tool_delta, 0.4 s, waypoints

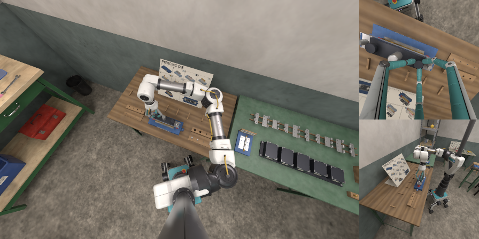R -177 816 364, 0 100 0, -86 0 51, 22, tips 0 -18 199, 14 8 199, -15 9 199. Base. Camera 940, 0 93 37, 100 0 0

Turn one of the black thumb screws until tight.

R499500500500500566485t500513497i486491495m514491495 B500499500
